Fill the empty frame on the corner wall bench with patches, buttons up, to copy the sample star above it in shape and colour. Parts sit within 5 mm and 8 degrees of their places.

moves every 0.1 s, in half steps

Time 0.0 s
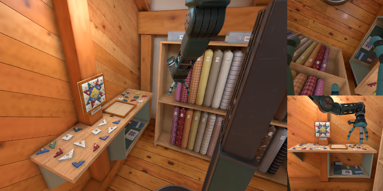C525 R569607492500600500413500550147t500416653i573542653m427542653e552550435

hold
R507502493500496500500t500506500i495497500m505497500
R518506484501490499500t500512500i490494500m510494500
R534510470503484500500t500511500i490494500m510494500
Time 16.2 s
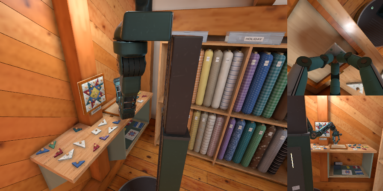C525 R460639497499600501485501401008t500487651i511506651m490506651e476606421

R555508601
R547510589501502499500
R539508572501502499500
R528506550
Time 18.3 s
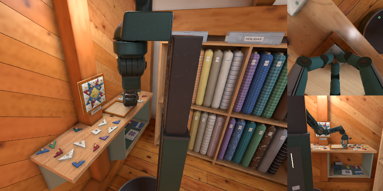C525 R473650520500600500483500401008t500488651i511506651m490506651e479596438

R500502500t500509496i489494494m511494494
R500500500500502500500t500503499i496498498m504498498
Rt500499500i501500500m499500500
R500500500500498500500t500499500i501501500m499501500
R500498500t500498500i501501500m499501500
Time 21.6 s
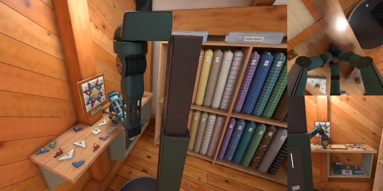C525 R450652460500600500509500400015t500484652i514508652m486508651e485614389

R500508500t500503500i499500500m503498500
Rt500505499i494496498m506497498
Rt500504499
Ri494496497
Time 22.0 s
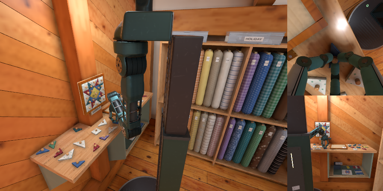C525 R451652460500600500509500400011t500486652i513507652m489507651e485614389

R499502501
R499492501
R499478501
R499460508t500505498m506497497
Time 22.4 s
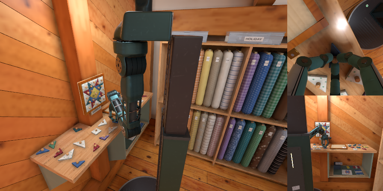C525 R450649460500600500509500400009t500486652i511506651m489507651e484615389

R500452518500502500500t500506497i494497497m507496496
R502460538499504501500i493496497m508495496
R502474557499506501500t500507496i492495496m509495495
R502480578500508500500t500508496i491495495m510494495
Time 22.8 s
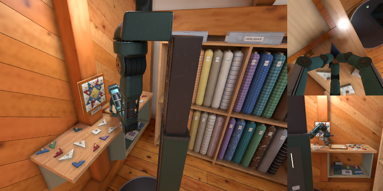C525 R451642469499600500506500400009t500487651i511506651m489506651e480613398

R504482592501508499500
R505490600501508499500t500509496i490494494m510493494
R504500598500510500500t500510495i488493493m512492492
R503506585500508500500t500511495i487493493m513492492
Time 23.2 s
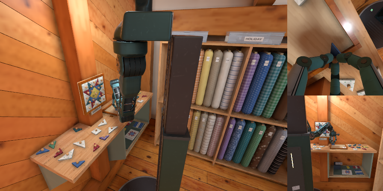C525 R452640490500600499499499400008t500487651i510506651m490506651e475609414

R504506571501506501500t500512494i486492492m514491491
R504506550503504500500m514491491
R501502531503504500500m514491491
R499500514t500510495i489494494m511492493
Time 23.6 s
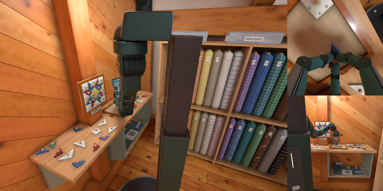C525 R452641499500600500496500400008t500487651i510506651m490506651e473605423

R501500504t500508496i492495495m509493494
Rm509493494
Rm509493494
R499502499m509493495
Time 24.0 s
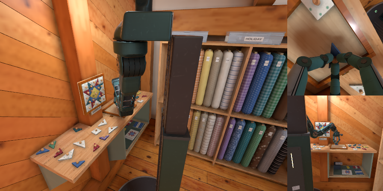C525 R453641500500600500496500400008t500487651i511506651m489506651e473604423

R499518499500496500500m509493494
R501532499m509493494
R501534499500496500500m509493494
R501528499m509493494
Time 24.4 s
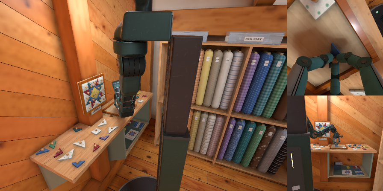C525 R452647499500600500499500400008t500487651i511506651m489506651e474605421

R500520500m509493494
R500514500m509493494
R500510500m509493494
R500508500m509492494
